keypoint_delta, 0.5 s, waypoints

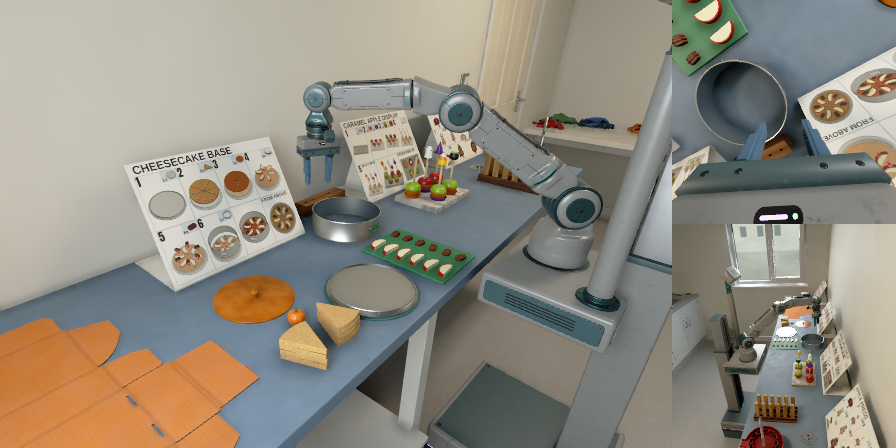R -40 373 1119, -1 100 4, -90 1 -43, 50. Base. Camera 544, 1 42 91, 100 -3 0

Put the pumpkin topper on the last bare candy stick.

R490555501503502491503500490 B500500500
